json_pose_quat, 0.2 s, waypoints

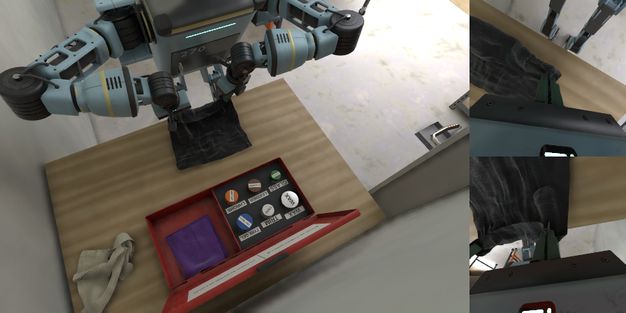R 282 -188 930, -23 14 -96, -7 -99 -13, 2. L 280 5 929, -18 -14 -97, -27 96 -8, 3. Base. Camera 838 -279 1690, -38 24 -89, 44 90 5
{"right": {"position": [0.282, -0.188, 0.930], "rotation": [0.070, -0.991, 0.026, 0.116], "gripper": 0.002}, "left": {"position": [0.280, 0.005, 0.929], "rotation": [0.100, 0.134, -0.984, 0.056], "gripper": 0.003}, "base": [0.000, 0.000, 0.000]}

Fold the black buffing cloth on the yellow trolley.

{"right": {"position": [0.286, -0.190, 0.932], "gripper": 0.001}, "left": {"position": [0.286, 0.004, 0.931], "rotation": [0.097, 0.137, -0.984, 0.057], "gripper": 0.000}}
